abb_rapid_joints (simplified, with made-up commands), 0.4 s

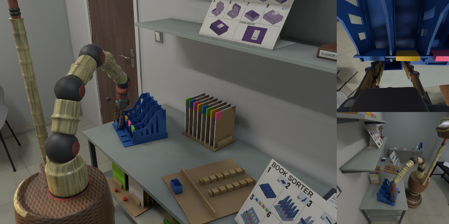R joints -50 30 28 72 14 50 44, 418 549 47, -15 12 -98, -7 -99 -11, 57. Torso joints 120. Base. Camera -27 -1064 917, 40 81 -44, 90 -44 -1
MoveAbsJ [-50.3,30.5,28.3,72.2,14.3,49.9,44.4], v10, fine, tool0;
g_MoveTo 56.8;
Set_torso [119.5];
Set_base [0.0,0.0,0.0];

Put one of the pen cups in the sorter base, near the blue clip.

MoveAbsJ [-53.5,30.7,27.9,72.3,4.9,49.0,53.8], v40, fine, tool0;
g_MoveTo 51.1;
Set_base [0.0,-0.1,0.0];
